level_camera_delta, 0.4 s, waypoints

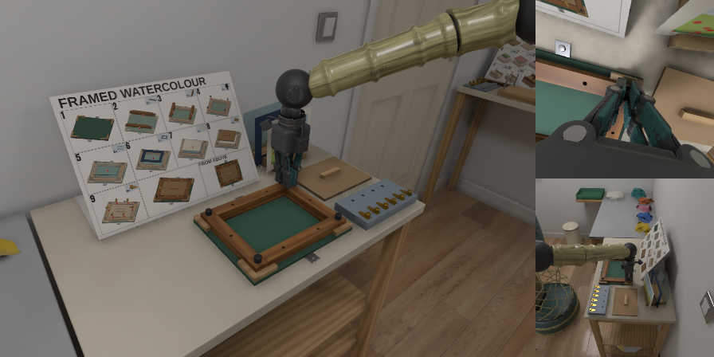R 73 470 773, 0 100 1, 79 0 61, 9. Camera 1316, 3 52 85, 100 -5 0

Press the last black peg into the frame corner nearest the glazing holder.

R499500499499500500519
